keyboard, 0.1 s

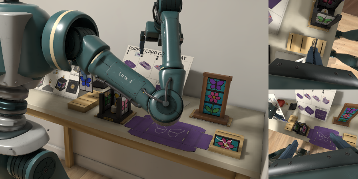R 96 186 913, -3 77 64, 100 1 3, 110. L -222 397 1225, 27 95 -13, -45 1 -90, 3. Base. Camera 1352, 2 35 94, 100 -5 0

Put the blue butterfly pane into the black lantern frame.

L> d10 r15 s11 x3
